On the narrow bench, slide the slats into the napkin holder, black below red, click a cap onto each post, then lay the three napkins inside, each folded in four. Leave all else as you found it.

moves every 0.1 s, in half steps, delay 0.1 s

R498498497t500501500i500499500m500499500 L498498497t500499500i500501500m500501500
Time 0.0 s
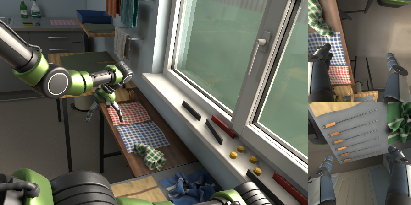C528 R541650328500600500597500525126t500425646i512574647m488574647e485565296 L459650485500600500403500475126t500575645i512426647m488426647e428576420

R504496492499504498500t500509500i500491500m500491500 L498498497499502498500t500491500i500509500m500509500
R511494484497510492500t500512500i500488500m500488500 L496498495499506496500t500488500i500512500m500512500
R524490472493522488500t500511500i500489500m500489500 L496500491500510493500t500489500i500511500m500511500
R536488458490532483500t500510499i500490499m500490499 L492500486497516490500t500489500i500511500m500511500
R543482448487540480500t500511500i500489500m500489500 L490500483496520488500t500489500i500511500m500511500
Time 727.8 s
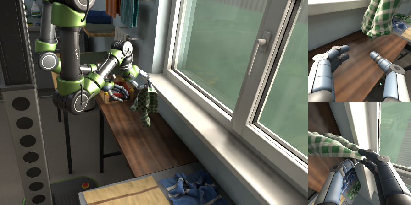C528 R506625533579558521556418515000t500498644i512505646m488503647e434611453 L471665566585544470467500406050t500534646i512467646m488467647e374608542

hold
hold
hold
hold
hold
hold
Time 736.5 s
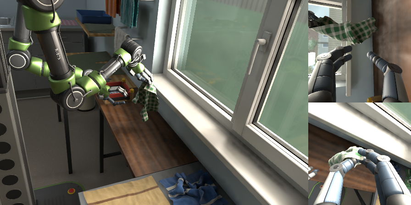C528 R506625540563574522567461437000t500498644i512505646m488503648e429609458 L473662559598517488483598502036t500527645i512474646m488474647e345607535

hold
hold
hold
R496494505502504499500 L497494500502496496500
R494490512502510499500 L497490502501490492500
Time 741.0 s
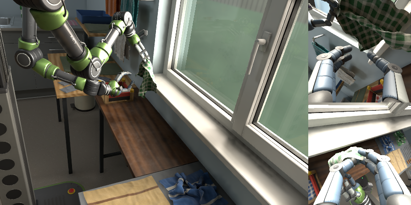C528 R499603569562574474508461408000t500498644i512505646m488503647e437594495 L479637574570468564545589496036t500527645i512474646m488474647e352609548

hold
hold
hold
hold
hold
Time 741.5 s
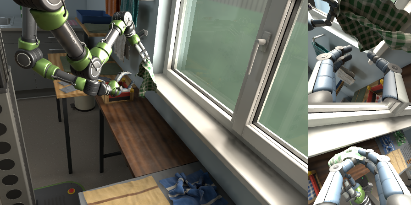C528 R499603569562574474508461408000t500498644i512505646m488503647e437594495 L479637574570468564545589496036t500527645i512474646m488474647e352609548

hold
hold
L503498500t500503500i500497500m500497500
L508496504
L516492508
L521490512
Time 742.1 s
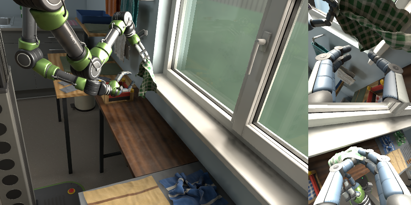C528 R499603569562574474508461408000t500498644i512505646m488503647e437594495 L480636574569468564545589496040t500529645i512472646m488472647e352609547

L525488514
L525488516
L525486516
L523486518
L523486518
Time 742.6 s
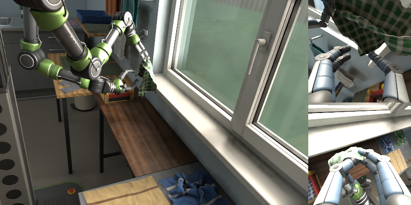C528 R499603569562574474508461408000t500498644i512505646m488503647e437594495 L485634578570468564545589496041t500530645i512471647m488471647e356610546

L520488517
L517490512
L512492509
L506494505
hold
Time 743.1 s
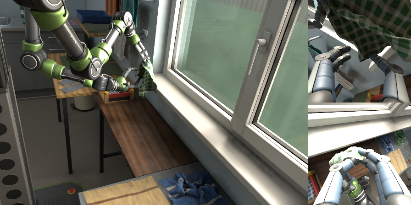C528 R499603569562574474508461408000t500498644i512505646m488503647e437594495 L489632581570468564545589496042t500530645i512471647m488471647e359610545

hold
hold
Lt500496500i500504500m500504500
Li500505500m500505500
L498496497t500495500m500505500
L498494497t500496500i500505500m500505500
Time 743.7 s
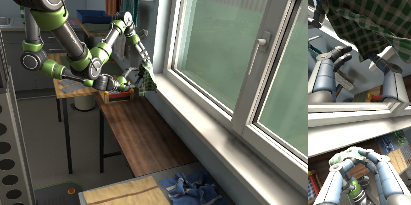C528 R499603569562574474508461408000t500498644i512505646m488503647e437594495 L489632581569468564545589496035t500527645i512475646m488475647e359610545

Lt500496500i500505500m500505500
L498494497t500496500i500505500m500505500
Lt500496500i500505500m500505500
L497496500t500496500i500505500m500505500
L497496500t500496500i500505500m500505500
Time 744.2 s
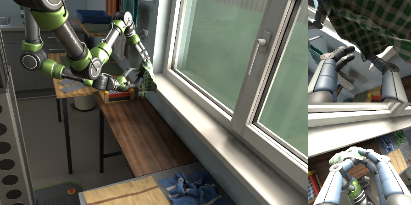C528 R499603569562574474508461408000t500498644i512505646m488503647e437594495 L489631581570468564545589496022t500521645i512481646m488482647e359610545

L497494500t500496500i500505500m500505500
Lt500496500i500505500m500505500
L498494497t500496500i500505500m500505500
L498494497t500496500i500505500m500505500
Lt500496500i500505500m500505500
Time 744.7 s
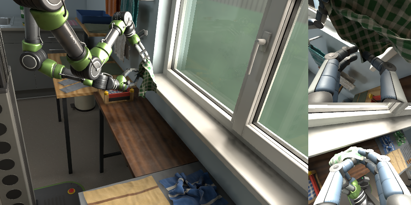C528 R499603569562574474508461408000t500498644i512505646m488503647e437594495 L489631581569468564545589496009t500515645i512488647m488489647e359610545

Lt500496500i500505500m500506500
Lt500496500i500505500m500506500
L499498498t500496500i500505500m500506500
Lt500495500i500506499m500506499
Lt500494500i500506499
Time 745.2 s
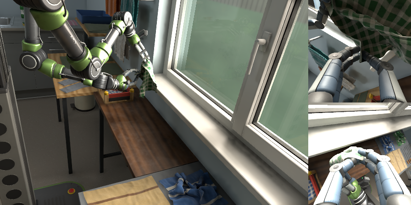C528 R499603569562574474508461408000t500498644i512505646m488503647e437594495 L488631581570468564545589496000t500511646i512494647m488495648e358610545

Lt500492496i500507497m500508496
Lt500480489i500517491m500519491
Lt500469480i500527485m500528484
Lt500467479i500528484m500529483
hold
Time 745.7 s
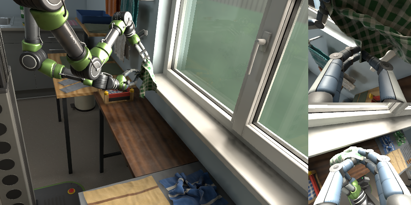C528 R499603569562574474508461408000t500498644i512505646m488503647e437594495 L488630582569468564545589496000t500510646i512494647m488495648e358610545

Lt500467479
hold
hold
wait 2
R499502498498496501500 L496502501500502503500
R498508497497490500500 L494504505498506507500
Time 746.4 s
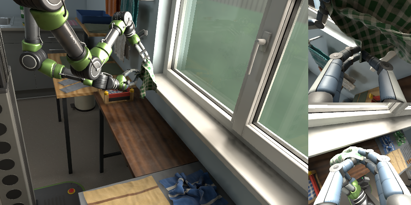C528 R499603569562574474508461408000t500498644i512505646m488503647e437594495 L488631582570468564545589496000t500510646i512494647m488495648e358610545

R498514497494482499500 L490508513497512512500
R496520495490476497500 L488510517495516516500
R496524495489474498500 L486510521494518519500
R495526496487472500500 L486508521494520519500
R495526496487470500500 L487506522494520519500
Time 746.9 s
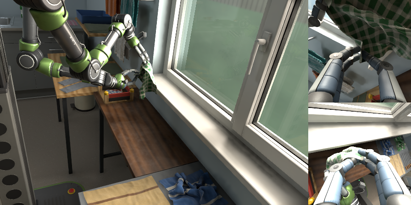C528 R499606569565573478518457411000t500498644i512504646m488503648e437595493 L487633584576476560537592490000t500510646i512494647m488495648e354609544

R495526496487470500500 L487506522494520519500
R496526495489470498500 L488506521493520518500
R496524495489470498500 L487506520493520518500
R496524495489470498500 L489504518493522518500
R494526495489470498500 L489502518493522520500
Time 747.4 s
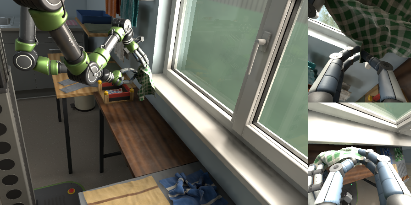C528 R499611569569571486535450421000t500498644i512504646m488503648e436597490 L485635589586489550523596482000t500510646i512494647m488495648e351609539

R495526496489470498500 L490500520493522520500
R495526496487470500500 L490500520493520520500
R496526495487470500500 L492498519494520519500
R496526495487470500500 L492500519494520519500
R496524495489470498500 L492498519494520519500
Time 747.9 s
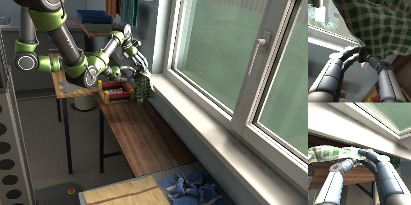C528 R498616568572569494549443434000t500498644i512504646m488503648e435599486 L483636593593503538507597475000t500510646i512494647m488495648e354609536

R495524496489470498500 L492498519494520519500
R495524496488470497500 L490498517493520520500
R495526496489470498500 L492498516493520520500
R496526495487470500500 L492496516493520520500
R496526495487470500500 L494498515493520520500
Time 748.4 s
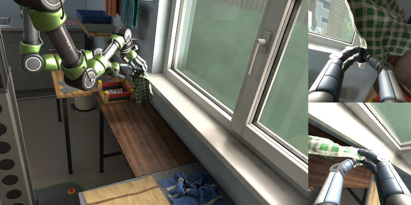C528 R497621568573568503560438450000t500499644i512504646m488503648e434601483 L481636597595517524491595471000t500510646i512494647m488495648e360610537

R496526495487470500500 L494496515493520520500
R495526496489470498500 L495498514493520520500
R496526495489470498500 L495498514494520519500
R496524495488470497500t500528481 L495498514494520519500
R496524495486470498500 L496498511494520519500
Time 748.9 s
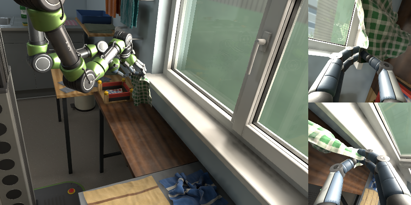C528 R497627568572568513568434469000t500499644i512504646m488503648e434602481 L481636600595531510474591469000t500510646i512494647m488495648e368611543

R496524495487470500500 L496498511493520520500
R498524497487470500500 L497498510493520520500
R498526497489470498500 L497498510493520520500
R496526495489470498500 L497500510494518522500
R496526495489470498500 L497500510494518519500
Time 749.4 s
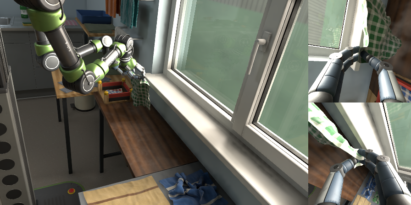C528 R497632568569569521572431489000t500499644i512503646m488503648e434603479 L480637602590543496458585469000t500510646i512494647m488495648e376611550

R496522495489472498500 L498500507494518519500
R498520497489474498500 L498502504495518516500
R498516497492478499500 L500500503496514515500
R498512497493484500500 L500500503497512512500
R498508497
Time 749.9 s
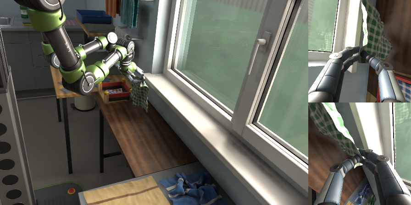C528 R496637568565570529571430508000t500499644i512503646m488503648e434603478 L479638604583554483444578472000t500510646i512494647m488495648e383609557

hold
hold
hold
hold
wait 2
R496504495500498500500 L495504496
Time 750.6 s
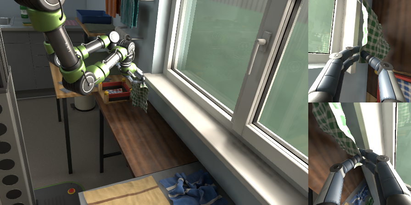C528 R496638568564571530571431512000t500499644i512503646m488503648e434603478 L479638604580556480440576473000t500510646i512494647m488495648e385609559

R491512492 L491514494
R484524489500496500500 L483526490500498503500
R479534486 L478534487
R472538483501496502500 L472538486501498504500
R468538481 L468536484500498503500
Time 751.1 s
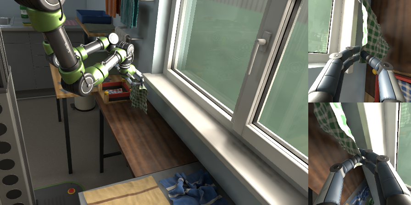C528 R494641567563571531571431513000t500499644i512503646m488503648e433604476 L478641603580557481440575472000t500510646i512494647m488495648e383609558

R463532480500498503500 L464532482500498503500
R459528478500498503500 L459528478498498504500
R456524478500498503500 L456524478
R456524478500498503500 L456524478500500503500
R459524478500500503500 L457524480500500503500
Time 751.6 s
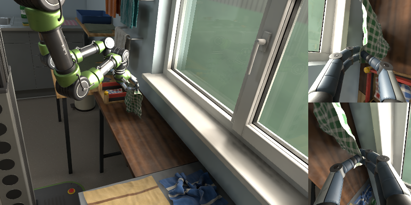C528 R487648564562572531572432514000t500499644i512503646m488503648e429606471 L471648600579559481438573471000t500510646i512494647m488495648e378610553

R459526478500500503500 L459526478498500504500
R459528478500500503500 L459526478498500504500
R459528478500500503500 L459528478498500504500
R459530478500500503500 L459528478
R458528481500500503500 L459528478498500504500
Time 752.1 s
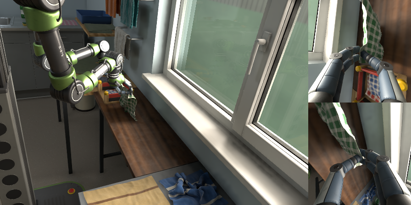C528 R479653560560573531573434514000t500499644i512503646m488503648e425608466 L462653596578560481437572470000t500510646i512494647m488495648e373611548

R457530480 L460528480499500506500
R460530480500500503500 L460528480
R460530480501500504500 L460528480499500506500
R460530480499498506500 L458530481
R460530480 L458530481498500504500
